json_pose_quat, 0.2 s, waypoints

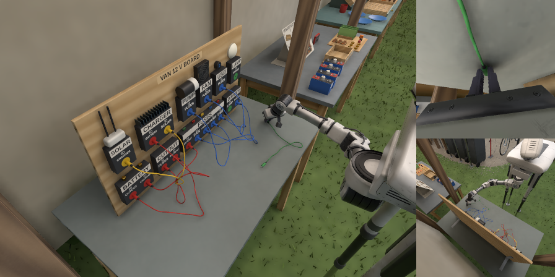R 755 -465 18, 41 -29 -87, 58 82 0, 12. Base. Camera 328 646 946, 45 -58 -68, -80 -60 -1
{"arm": {"position": [0.755, -0.465, 0.018], "rotation": [0.245, 0.292, 0.921, -0.077], "gripper": 0.012}, "base": [0.000, 0.000, 0.000]}

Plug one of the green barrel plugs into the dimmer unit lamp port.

{"arm": {"position": [0.754, -0.465, 0.019], "gripper": 0.000}}
